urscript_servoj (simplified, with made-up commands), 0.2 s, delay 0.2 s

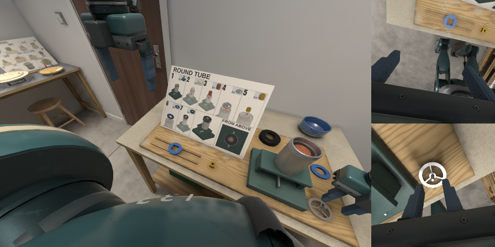R joints 109 69 -119 122 -90 78 -109, 371 -297 884, -1 0 -100, -34 -94 1, 32. L joints -5 124 38 118 -46 97 -136, 304 284 1150, 0 0 -100, 0 -100 0, 110. Torso joints 351. Base. Camera 103 37 1282, 64 32 -69, 45 -89 0
right: servoj([1.9101, 1.2006, -2.0790, 2.1266, -1.5639, 1.3534, -1.8965])
right: rq_move(181)
left: servoj([-0.0928, 2.1574, 0.6653, 2.0586, -0.7969, 1.7001, -2.3695])
left: rq_move(0)
set_torso([0.351])
set_base([0.000, 0.000, 0.0000])

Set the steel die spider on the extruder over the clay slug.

right: servoj([1.8920, 1.1977, -2.0843, 2.1239, -1.5799, 1.3359, -1.8922])
set_base([0.000, 0.000, -0.0001])
